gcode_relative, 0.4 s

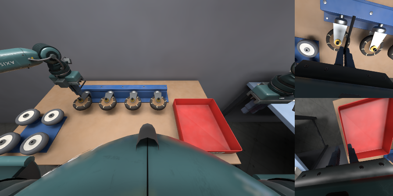R 329 -420 207, 1 0 -100, -1 100 0, 24. L 463 363 170, 1 -1 -100, -4 -100 1, 5. Base. Head 0 50. Camera 106 0 548, 64 0 -77, 0 -100 0

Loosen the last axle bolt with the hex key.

T2 G91 G1 X-1.4 Y23.5 Z-1.1 A-0.3 B0.5 C37.4 S0.0
